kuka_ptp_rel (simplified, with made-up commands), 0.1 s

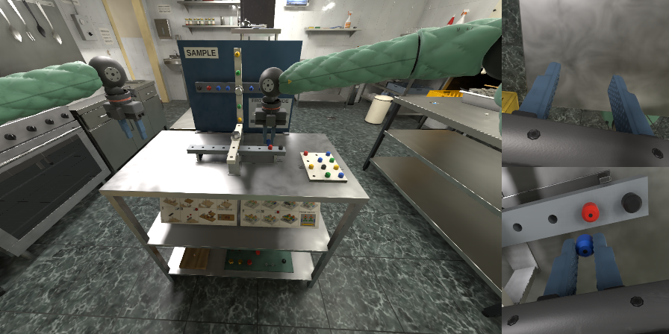R joints 120 31 -115 104 -68 76 -113, 747 -63 112, 0 0 -100, -3 -100 0, 17. L joints 107 67 -94 106 99 -98 -149, 724 442 142, 0 0 -100, -14 -99 0, 50. Torso joints 538. Camera 149 4 431, 80 0 -61, 1 -100 0

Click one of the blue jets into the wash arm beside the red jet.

R: PTP_REL {A1 -0.42, A2 -0.98, A3 0.24, A4 -1.00, A5 0.07, A6 -0.01, A7 0.05}
R: GRIP(0.3)
L: PTP_REL {A1 0.07, A2 -0.03, A3 0.03, A4 0.02, A5 0.04, A6 -0.08, A7 0.06}
